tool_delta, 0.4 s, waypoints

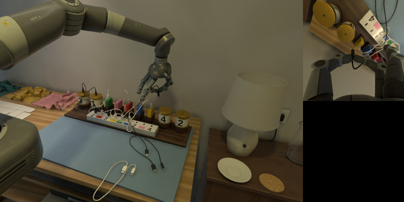R 49 396 909, -2 98 21, -94 5 -34, 3, tips 0 -16 159, 30 95 176, 0 10 161, -30 95 176. Base. Camera 627, 2 45 89, 100 -4 0

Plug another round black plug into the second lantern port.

R549436494503498525497t500506496i500499500m500490494r500500500 B500500500
